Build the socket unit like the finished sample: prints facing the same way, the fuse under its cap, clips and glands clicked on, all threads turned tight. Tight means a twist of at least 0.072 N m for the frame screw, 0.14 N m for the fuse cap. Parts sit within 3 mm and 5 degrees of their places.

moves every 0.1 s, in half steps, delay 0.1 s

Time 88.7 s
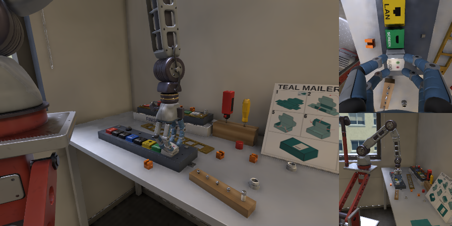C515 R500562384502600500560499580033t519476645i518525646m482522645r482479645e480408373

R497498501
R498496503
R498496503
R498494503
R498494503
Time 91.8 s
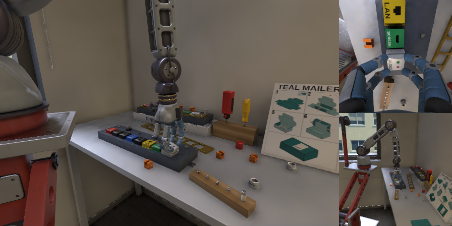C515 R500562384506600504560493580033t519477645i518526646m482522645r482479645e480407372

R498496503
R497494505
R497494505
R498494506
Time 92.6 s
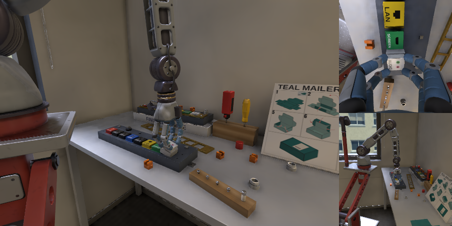C515 R499561385506600504560494580033t519477645i518526646m482522645r482479645e479406373

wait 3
R501494503
R501488503
R502484501
R503484502
R502486504
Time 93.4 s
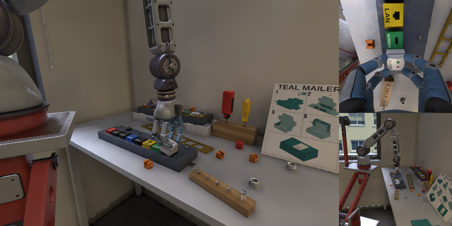C515 R499559385506600504560493580033t519477645i518526646m482522645r482479645e477404372

R503488507
R507490512501500503500
R513494520
R521496530498500503500
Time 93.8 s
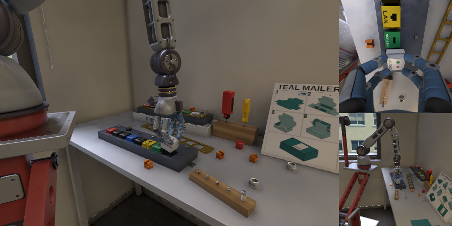C515 R500556387505600504560494580033t519477645i518526646m482522645r482479645e476403372

R525498535497500505500
R525502535497500505500
R522504532498500503500
R517504525
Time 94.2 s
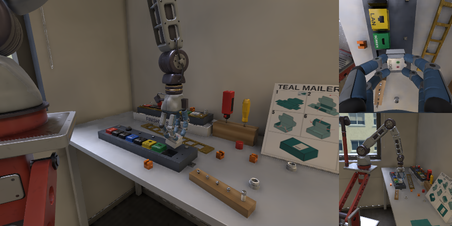C515 R505556394502600502560497580033t519477645i518526646m482522645r482479645e476406376

R512504518501500503500
R508508510
R504508505500500500500
R501508503
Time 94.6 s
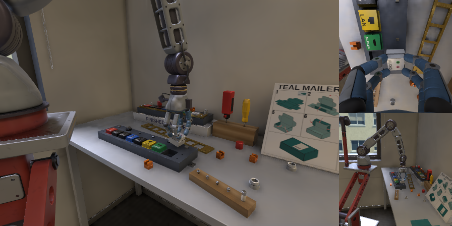C515 R507558398501600501560499580033t519477645i518526646m482522645r482479645e478408377

R500506500
hold
hold
hold
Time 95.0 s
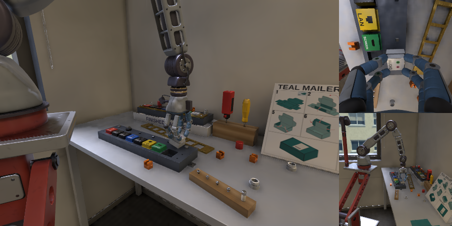C515 R507559398501600501560498580033t519477645i518526646m482522645r482479645e478408378

R500500500t499521492i500468487m500472488r500527488
Rt500507498i500488497m500490497r500510497
Rt500499500i500500501m500501500r500499500
Ri500501500
Rm500502500r500498500
Rt500500499i500500499
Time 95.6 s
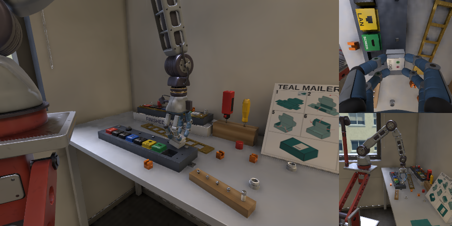C515 R507559398501600501560498580038t519474645i518528647m482522645r482479645e478408378

Rt500498500i500502499m500504500r500496500
Rt500492501i500506500m500509501r500491501
Rt500490501i500507500m500510501r500490501
Rt500494501i500505501r500491501
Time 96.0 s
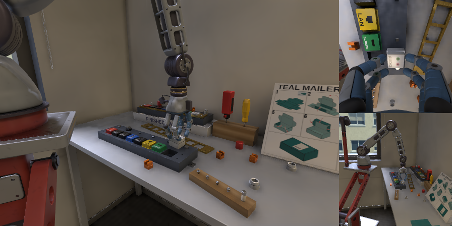C515 R507559398501600501560498580046t519469646i518532646m482529646r482472646e478408378

Ri500502500m500504500
Rm500502500
hold
hold
hold
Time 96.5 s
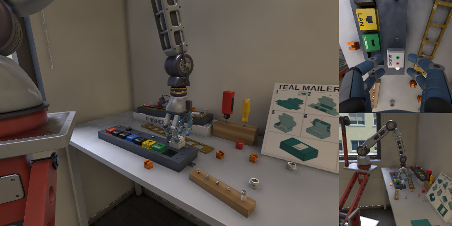C515 R507559398501600501560498580053t519465646i518535646m482534646r482466646e478408378

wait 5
R498504503499502502500
R496508507499504502500
R494512508497504501500
R495512504498504499500
R498512503
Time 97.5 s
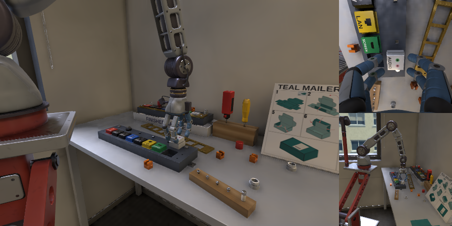C515 R506560399500600500562500578053t519465646i518535646m482534646r482466646e478410380

R499508502t499501500i500499500m500498500r500501500
R500506500
R500504500t500510499i500486498m500486498r500514498
R500502500t500501500i500499500m500499500r500501500
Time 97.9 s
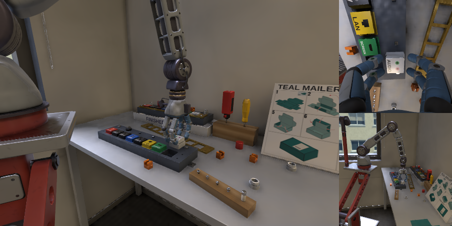C515 R506562399501600500563500578051t518467646i518534646m482533646r482467646e479411380

Rt500502501i500499501m500499501r500501501
Rt500503501i500499501m500501501r500498501
Rt500505500i500496500m500500501
Rt500506500i500495500m500500499
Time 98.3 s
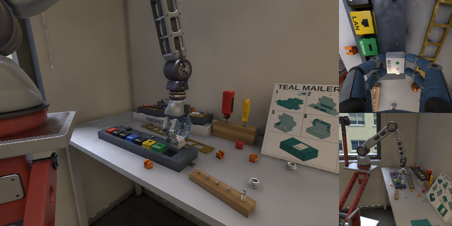C515 R506562399501600500563500578041t518472647i518529647m482529647r482470647e479411380

Ri500495500m500501500
Rt500511497i500485496m500484496r500516496
Rt500527488i500463483m500461484r500538484
Rt500539478i500449467m500449469r500549470
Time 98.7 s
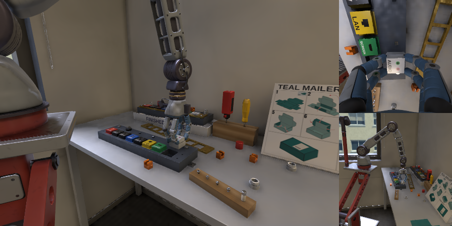C515 R506562399501600500563500578034t518476647i518526646m482525646r482475646e479411380

R500498500t500534482i500454473m500455475r500543477
R498486496t500530486i500458478m500459479r500538481
R494472491t500527487i500460480m500461480r500535483
R484470473502498501500t500526488i500461482m500462482r500534485
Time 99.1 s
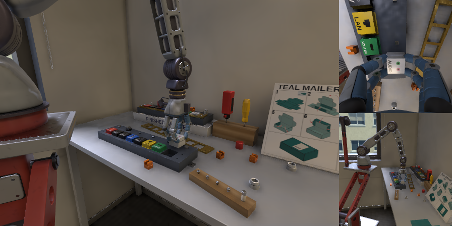C515 R506559398501600500563500578033t518477646i518526646m482525646r482476645e478409379

R475476455i500462483m500463483r500533486
R471494442500496500500t500526489i500462482m500464483
R473510446
R482520466
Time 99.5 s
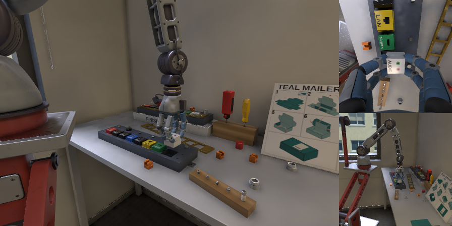C515 R500558388500600501561499579033t518477646i518526646m482525646r482476645e477405373

R491522484
R498516496
hold
R500500500500498500500
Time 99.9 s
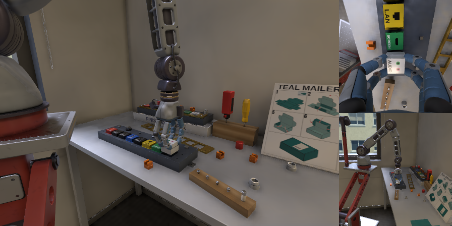C515 R499561385500600500561499579033t518477646i518526646m482525646r482476645e479407373

Rt500525489i500463483m500465484r500532486
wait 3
Rt500526489i500462482m500464483r500533486
R500502500
R498506499498498499500
R498508499
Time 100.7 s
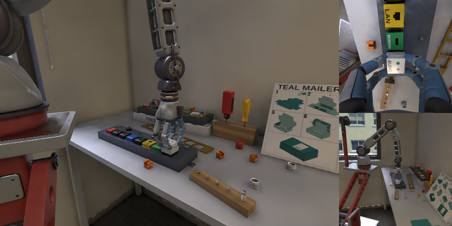C515 R499561385500600500560500580033t518477646i518526646m482525646r482476645e479407374

R500510500500500500500
R500510500
R500510500
R500510500
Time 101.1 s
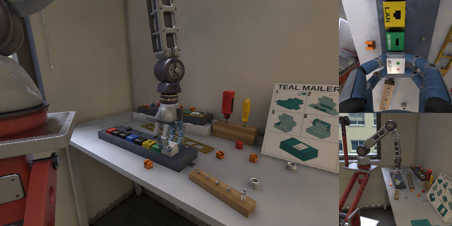C515 R499563385501600500560500580033t518476646i518526646m482525646r482476645e481409374

R500510500
R500510500
R500510500
R500510500
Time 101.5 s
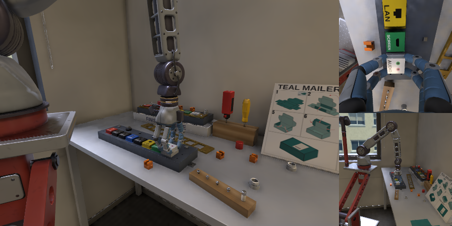C515 R499565385500600500560500580033t518476646i518526646m482525646r482476645e482411375

R500510500
R500510500
R500508500
hold
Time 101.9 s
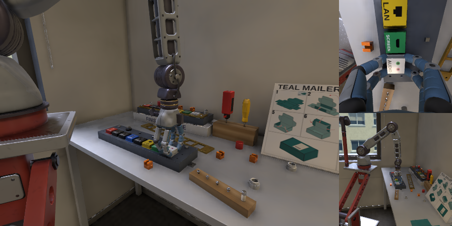C515 R499568385500600500560500580033t518476646i518526646m482525646r482476645e483413376

Rt500525489i500463483r500532486
hold
hold
Rt500514496i500480494m500481494r500518495
Rt500501500i500499500m500499500r500501500
